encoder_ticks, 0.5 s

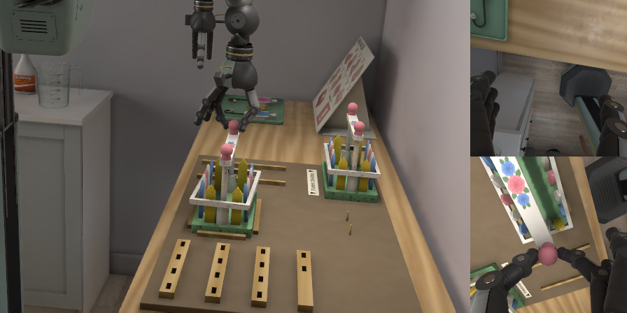R joints 112 33 -118 109 -70 13 8, 500 -169 200, -1 -1 -100, -91 41 1, 20, tips 0 -21 145, 23 78 145, 0 17 146, -23 78 145. L joints 144 74 -145 120 -81 9 -139, 407 426 228, 0 0 -100, 0 -100 0, 126, tips 0 76 145, 23 -74 147, 0 -74 147, -23 -74 147. Torso joints 805. Base. Camera 451 -1675 631, 4 95 -32, 100 -2 7
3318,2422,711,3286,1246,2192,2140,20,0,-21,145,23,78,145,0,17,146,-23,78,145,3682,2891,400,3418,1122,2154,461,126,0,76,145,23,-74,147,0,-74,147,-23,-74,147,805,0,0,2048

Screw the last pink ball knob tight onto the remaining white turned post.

3334,2426,722,3291,1232,2208,2146,34,0,-29,144,23,88,140,0,27,146,-23,88,140,3683,2892,400,3419,1122,2154,461,126,0,76,145,23,-74,147,0,-74,147,-23,-74,147,805,0,0,2048
